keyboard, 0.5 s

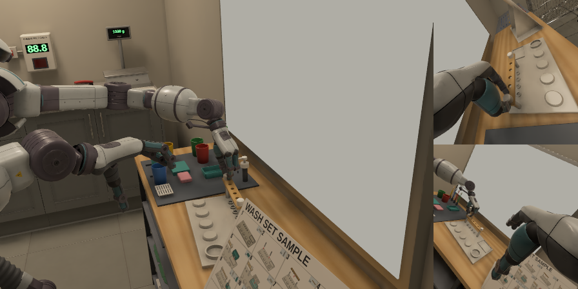R -191 413 845, 34 88 31, 66 -47 58, 119, tips 21 -14 152, 30 130 154, 6 130 155. L 4 647 1366, 2 100 -1, -56 1 83, 8, tips 17 -38 153, 27 -77 155, 9 -55 87. Base. Camera 762, -2 36 93, 100 5 0

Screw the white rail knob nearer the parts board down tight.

L> x8 thumb -3 -6 1 index 4 4 0
